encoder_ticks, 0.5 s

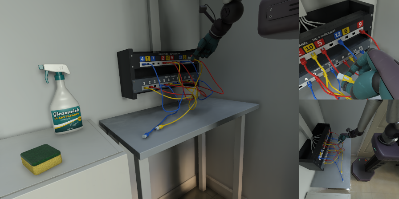R joints -5 36 -12 137 -1 -43 66, 491 -26 1055, 50 42 -76, 61 -79 -3, 0, tips 16 37 124, 16 59 125, 6 45 62, -10 43 56, -22 42 51. Torso joints 849. Base. Camera -40 586 1031, 82 -53 -20, -56 -83 -8
1994,2452,1908,3607,2040,1557,2799,0,16,37,124,16,59,125,6,45,62,-10,43,56,-22,42,51,849,0,0,2048

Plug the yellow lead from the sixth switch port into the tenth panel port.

1785,2467,1729,3466,2622,1799,2639,0,19,67,110,22,29,110,6,44,63,-10,43,56,-21,41,51,849,0,0,2048
